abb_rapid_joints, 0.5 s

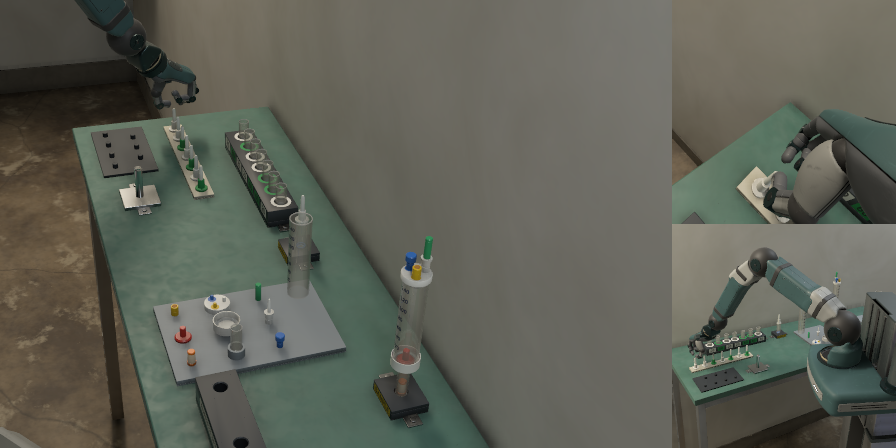R joints 42 58 90 -6 16, 559 -416 63, 14 10 -98, 57 -82 0, 6, tips 17 31 106, 18 62 108, 6 43 74. Torso joints 771. Base. Camera -1209 -820 980, 83 2 -56, 6 -100 6
MoveAbsJ [42.0,57.7,90.1,-5.9,16.5], vmax, fine, tool0;
g_MoveTo 6.2;
Set_thumb [17.5,31.4,106.5];
Set_index [18.1,61.9,108.0];
Set_middle [6.4,43.1,74.4];
Set_torso [771.5];
Set_base [0.0,0.0,0.0];

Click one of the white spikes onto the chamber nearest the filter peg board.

MoveAbsJ [41.9,60.3,88.8,-7.2,16.4], vmax, fine, tool0;
g_MoveTo 5.9;
Set_thumb [17.3,31.1,106.6];
Set_index [18.0,61.8,108.2];
Set_middle [6.5,43.6,73.8];
Set_base [0.2,0.0,0.0];
